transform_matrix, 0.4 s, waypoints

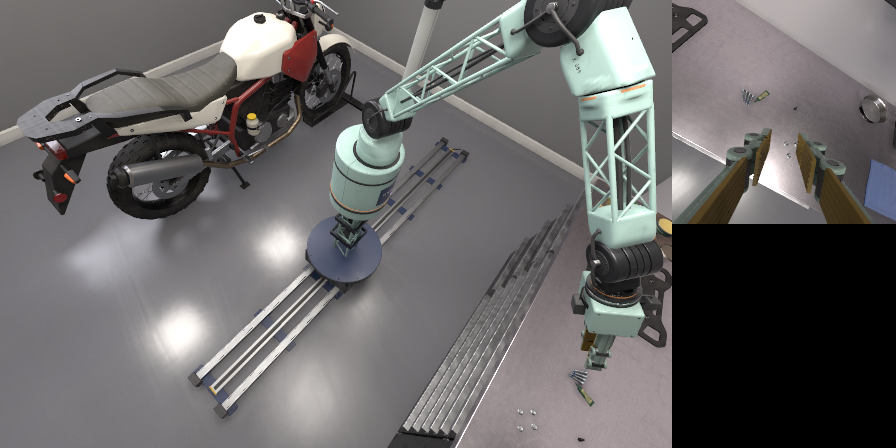R 908 -295 1277, 52 -4 -86, 31 -92 23, 40. Base. Camera 447 -881 2066, -28 45 -85, 75 65 10
matrix: 0.798 0.310 0.516 0.908 0.387 -0.921 -0.044 -0.295 0.462 0.235 -0.855 1.277; gripper: 0.040
base: 0.000 0.000 0.000

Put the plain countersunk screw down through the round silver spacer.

matrix: 0.794 0.503 0.341 1.004 0.515 -0.855 0.063 -0.204 0.323 0.126 -0.938 1.177
